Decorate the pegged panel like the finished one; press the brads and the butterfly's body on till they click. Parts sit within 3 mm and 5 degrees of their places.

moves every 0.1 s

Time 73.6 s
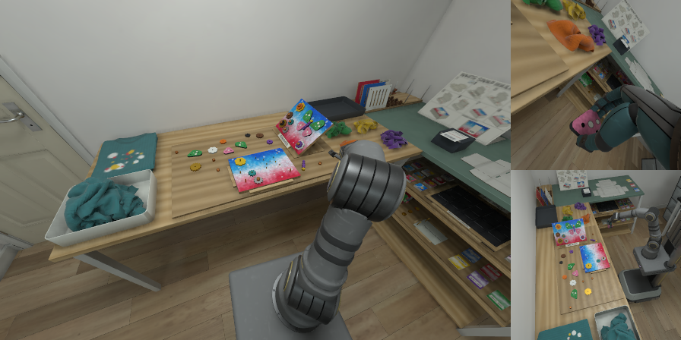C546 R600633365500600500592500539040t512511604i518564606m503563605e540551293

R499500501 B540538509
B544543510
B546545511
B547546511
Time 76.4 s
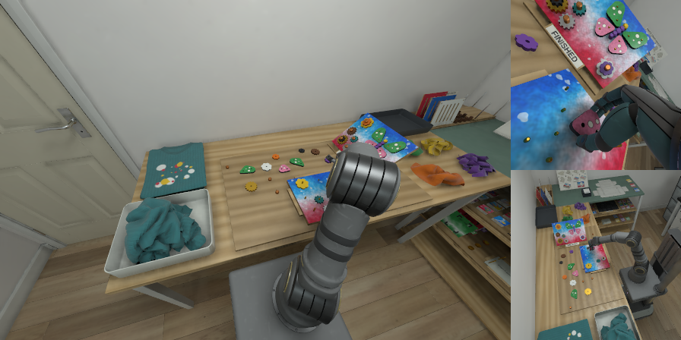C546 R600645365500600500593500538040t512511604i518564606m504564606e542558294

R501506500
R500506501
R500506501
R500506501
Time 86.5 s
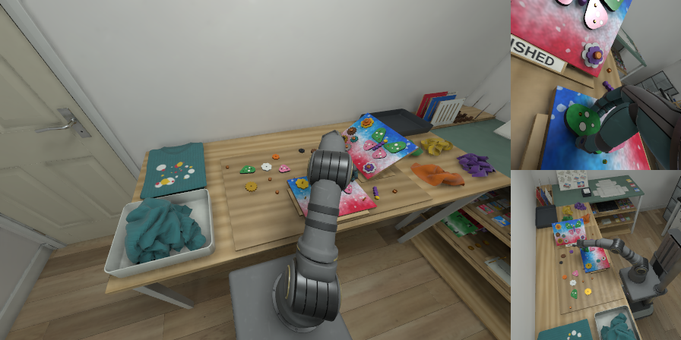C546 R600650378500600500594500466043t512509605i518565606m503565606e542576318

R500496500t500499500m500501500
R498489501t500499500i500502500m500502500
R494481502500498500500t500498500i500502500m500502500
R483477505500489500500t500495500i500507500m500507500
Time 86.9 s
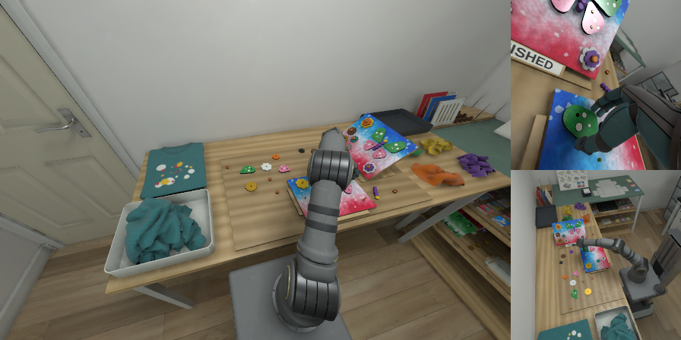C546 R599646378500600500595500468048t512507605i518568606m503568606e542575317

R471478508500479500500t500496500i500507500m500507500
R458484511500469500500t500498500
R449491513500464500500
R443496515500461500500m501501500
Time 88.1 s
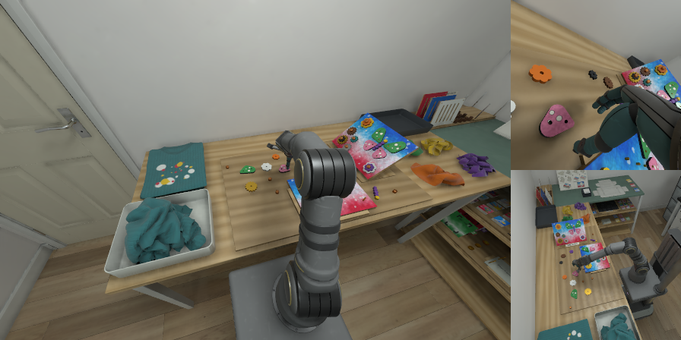C546 R541643394501600500564500577057t512504605i518574606m504574606e530561302

R437504518500472501500
R439506517500474501500
R443508515501477500500
R455511512501483500500
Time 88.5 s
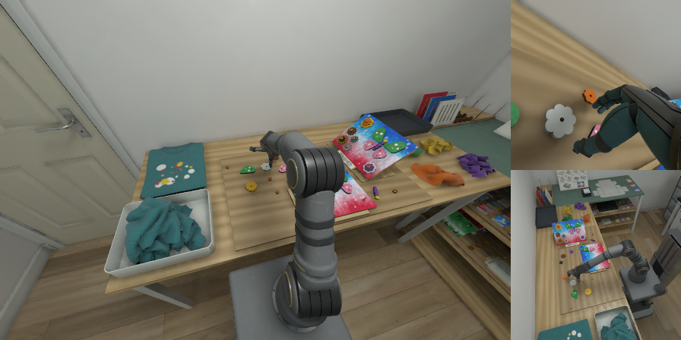C546 R520645400500600500538500593057t512504605i518574606m504574606e527563305

R470512508500490501500
R485509504500495501500
hold
hold
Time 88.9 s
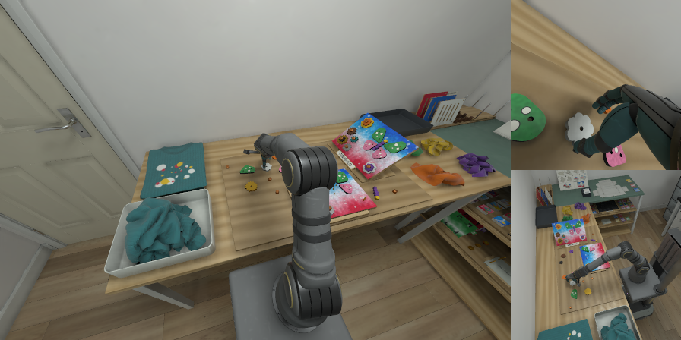C546 R514648401500600500531500595057t512504605i518574606m504574606e526565308

hold
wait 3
R502500500
hold
hold
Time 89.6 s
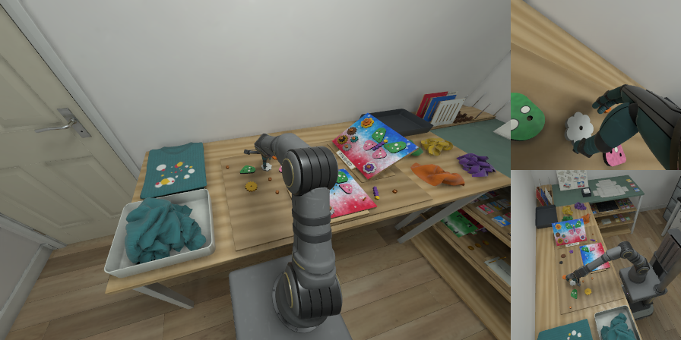C546 R515648401500600500532500595057t512504605i518574606m504574606e526565308

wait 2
R501503500
R501507499501501499500
R501512499
R500514499
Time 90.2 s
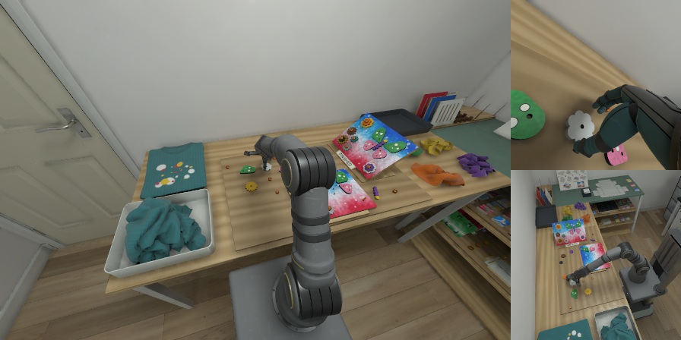C546 R515650401500600501532499595057t512504605i518574606m504574606e525565308

R500513499
R501511500
R500507500
hold
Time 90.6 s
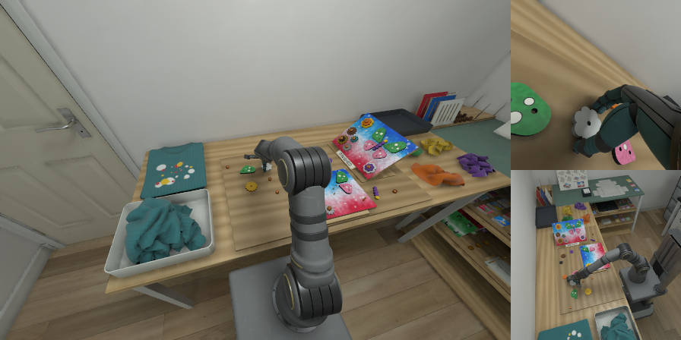C546 R515654401501600501532499595057t512504605i518574606m504574606e524567310

R500502500
hold
Rt501501500
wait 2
Rt500505500i500496500m500495500
hold
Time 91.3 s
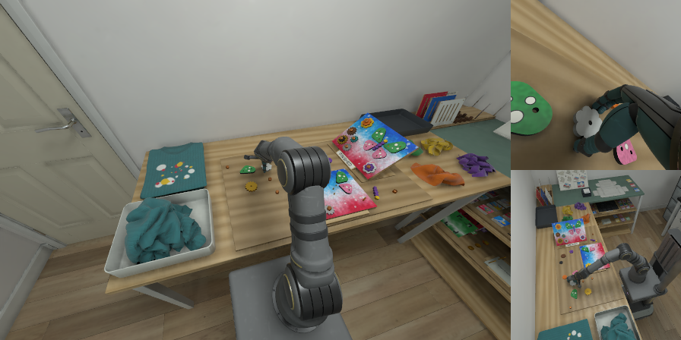C546 R515654401501600501532499595056t512505605i518573606m504574606e524567310

Ri500496500
Rt500504500i500496500m500495500
Rt500504500i500496500m500495500
Rt501500500i500501500m500495500
Rt500501500i500499500m500499500
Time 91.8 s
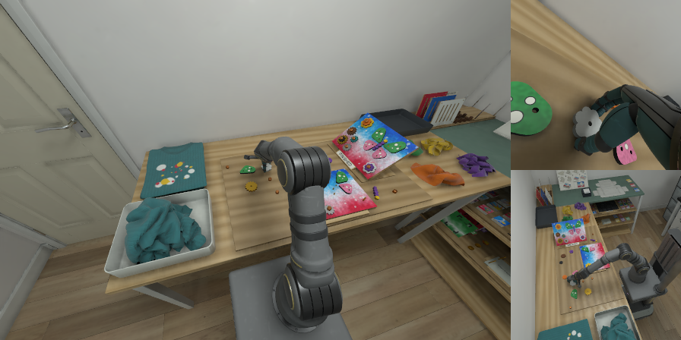C546 R515654401501600501532499595049t513507605i518569606m504568606e524567310

Rt501509499i500495499m500498499
Rt501517499i500490499m500496499
Rt501521497i499488498m500494498
R501497501m500494499
R502490501t501521497i499487498m500492499
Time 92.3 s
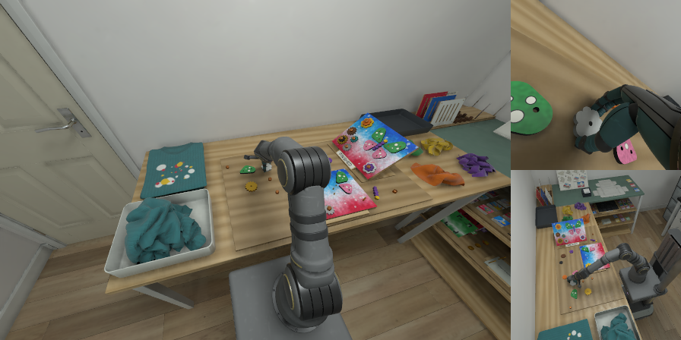C547 R515650401501600501532499595046t513509604i518567605m504567605e525562310

R506478498
R513465493500501500500
R525460487
R539465479499501500500
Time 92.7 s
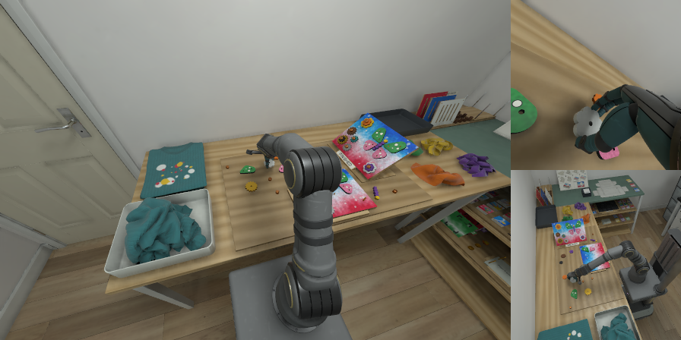C547 R519640399501600501533499595045t513509604i518567605m503567605e528558304

R549476474499501501500
R555486471499502501500
R557493469
R558498469499502500500
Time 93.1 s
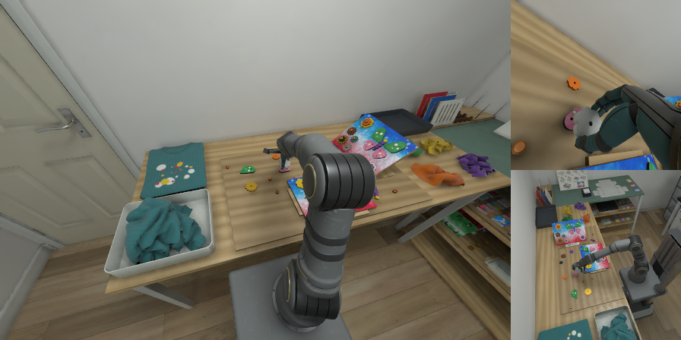C546 R536638389500600500535500594045t513509604i518567605m503567605e532557293

R558500469
R558502469
R558502469500502499500
R559502469
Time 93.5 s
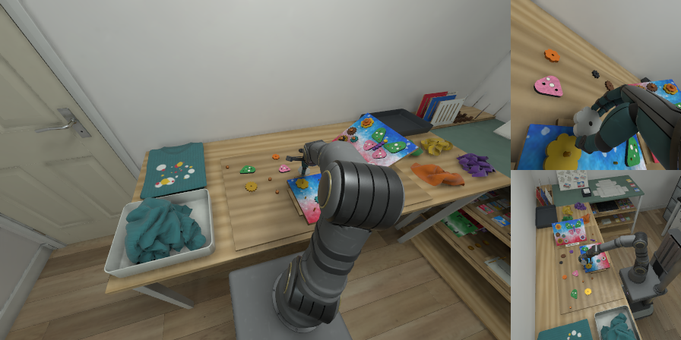C546 R556639378500600500536500593045t513509604i518567605m503567605e535554285

R558502469
R558501469500501500500
R558501469
R559500469499501500500
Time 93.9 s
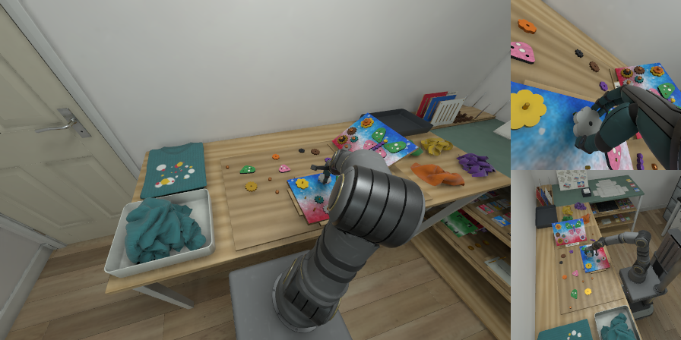C546 R576639367500600500538500592045t513509604i518567605m503567605e538554281

R558500469t500520497
R558500469500501499500
R557501469500501499500
R555503470
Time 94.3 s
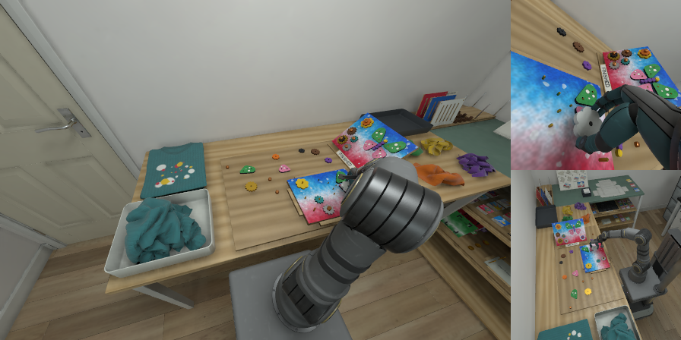C546 R596639356500600500539500592045t512509604i518567605m503567606e543554280

R548505474
R535507481
R522507489
R511504495e509502498
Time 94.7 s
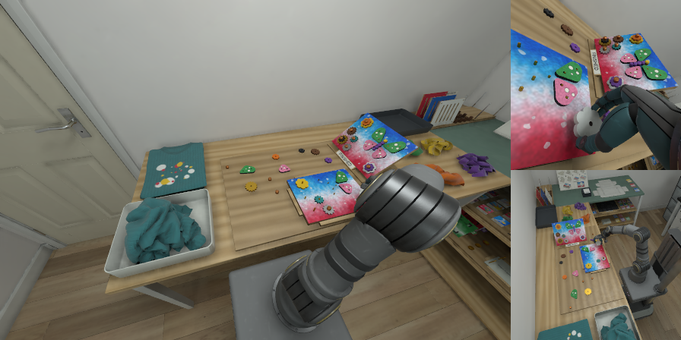C546 R610641348500600500539500592045t512509604i518567605m503567606e549556281

R504502498500501500500
R500500500
hold
hold
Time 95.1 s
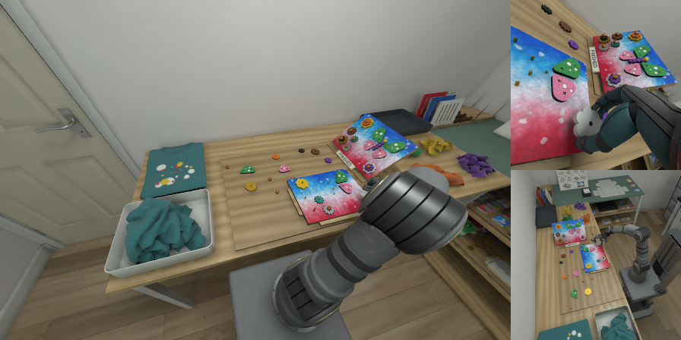C546 R611642348500600500540500592045t512509604i518567605m503567606e550556280

R499501502
R499503503
R499505503500499499500
R499506502
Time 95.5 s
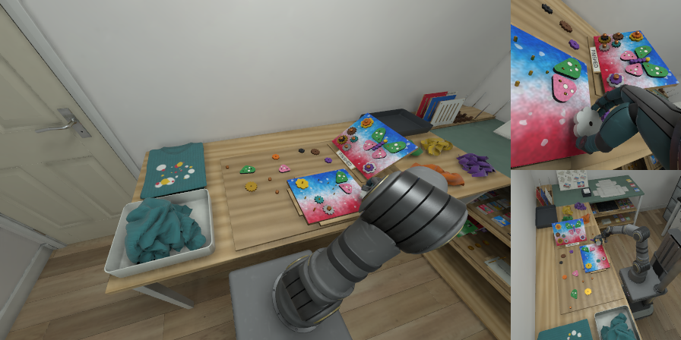C546 R611643348501600500540500592045t512509604i518567605m503567606e551556281

R499506501
R499506500
R500506500
R500506500
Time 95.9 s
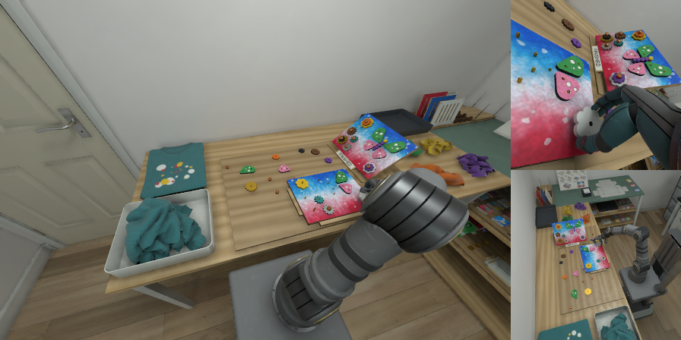C546 R611645348501600500539500592045t512509604i518567605m503567606e552557281

R500506501
R500507501
R500507501
R500507500
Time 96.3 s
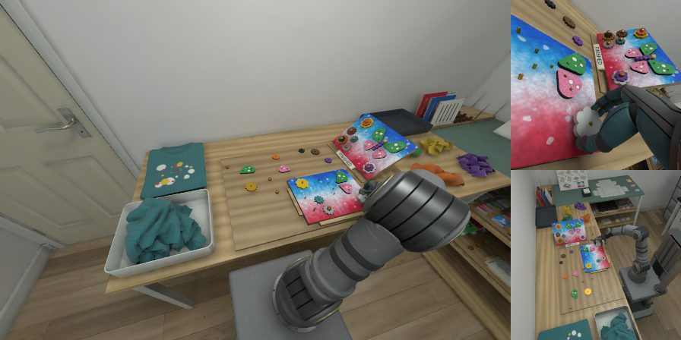C546 R611648348501600500539500592045t512509604i518567605m503567606e553557281

R500506500
R500506501
R500505501
hold
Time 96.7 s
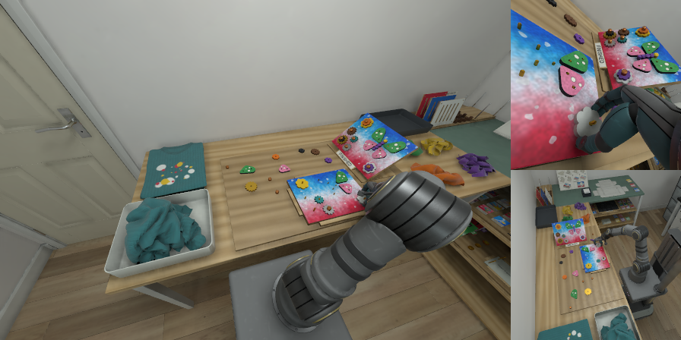C546 R611650349501600500539500592045t512509604i518567605m503567606e554558282

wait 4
R499500500
hold
R499500501
hold
hold
hold
Rt500511499i500493499m500495499
Rt500501500i500499500m500499500
Rt500499500i500501500m500501500
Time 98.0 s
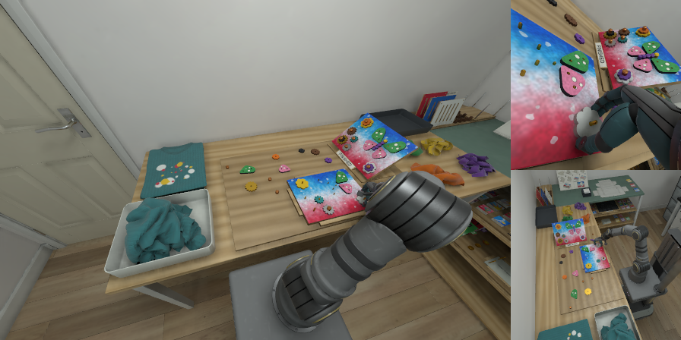C546 R611650349501600500539499592047t512508604i518567605m503567606e554558282

Rt500499500i500502500m500502500
R500498500t500499500i500502500m500503500
R500495501t500498500i500503500m500503500
R499488502t500498500m500503500
